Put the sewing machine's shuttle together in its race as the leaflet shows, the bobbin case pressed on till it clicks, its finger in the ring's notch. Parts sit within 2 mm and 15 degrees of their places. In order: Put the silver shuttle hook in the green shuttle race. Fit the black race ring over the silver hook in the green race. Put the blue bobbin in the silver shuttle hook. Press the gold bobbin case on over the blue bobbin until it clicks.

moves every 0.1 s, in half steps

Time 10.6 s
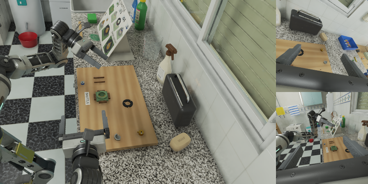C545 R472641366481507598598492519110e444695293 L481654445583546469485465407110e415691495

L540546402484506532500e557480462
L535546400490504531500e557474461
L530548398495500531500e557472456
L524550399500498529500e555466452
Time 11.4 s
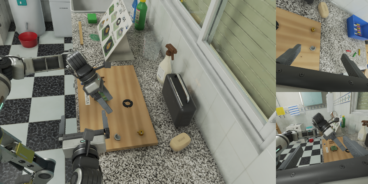C545 R472641366481507598598492519110e444695293 L491676405560576474506463407110e438677476

L506552442518486511500e532454450
L508548455521482508500e527452454
L508542465521480503500e524448456
L510542478522480501500e518454454
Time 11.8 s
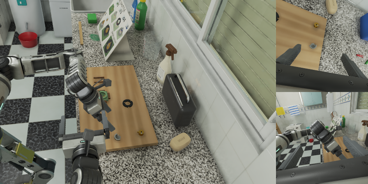C545 R472641366481507598598492519110e444695293 L493686396559581495521479405110e444667466

L512534488522482496500e515456456
L514530496522482494500e510462465
L516520501520482491500e508464465
L516516506517482490500e505468469
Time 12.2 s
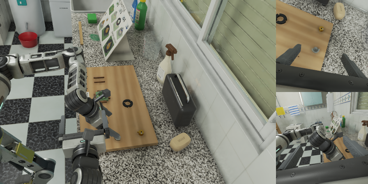C545 R472641366481507598598492519110e443695293 L496691395562577515533492406110e446658458

L515510508516484488500e503468472
L514508511515486489500e501468473
L512504512511488490500e501476478
L511500510509490491500e500482485
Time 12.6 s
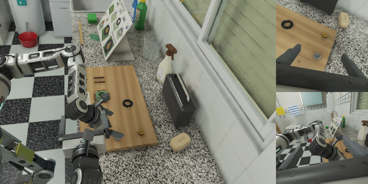C545 R472641366481507598598492519110e444695293 L499693398565570529542498409110e447652452

L508500507507494492500e500488487
L504500505505496496500e500492491
L503500503
hold
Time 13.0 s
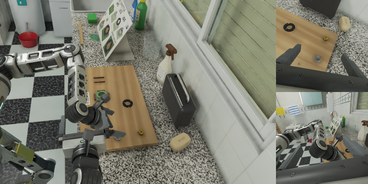C545 R472641366481507598598492519110e443695293 L500693399567567533544500410110e447650450

L500500500
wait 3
L503518503502500499474
L507538506502500499460
L510558507500500500460
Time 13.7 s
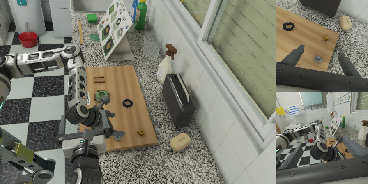C545 R472641366481507598598492519110e443695293 L501696399567567533544500410078e447652450

L510570507500500500460
L509570505500500500460
L506562504500500500481
L503548503
